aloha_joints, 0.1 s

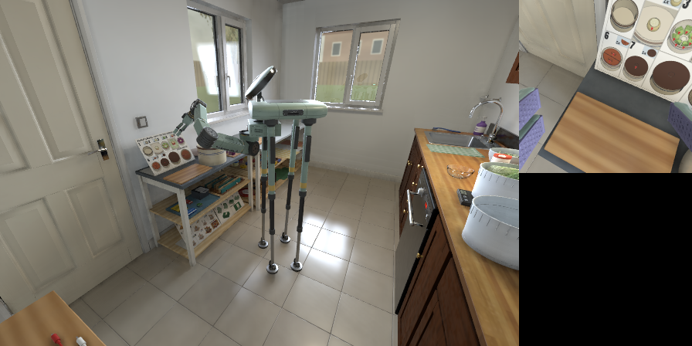R joints -48 109 55 119 96 93 115, 707 -128 1113, 67 -12 -73, -17 -98 0, 112. Torso joints 603. Base. Camera 308 1435 1467, -10 -91 -41, -99 11 -1
[-0.837, 1.894, 0.955, 2.074, 1.674, 1.618, 2.011, 0.93, 0.603, 0.000, 0.000, 0.000]

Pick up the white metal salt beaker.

[-0.837, 1.895, 0.954, 2.075, 1.674, 1.618, 2.010, 0.93, 0.604, -0.001, 0.001, 0.122]
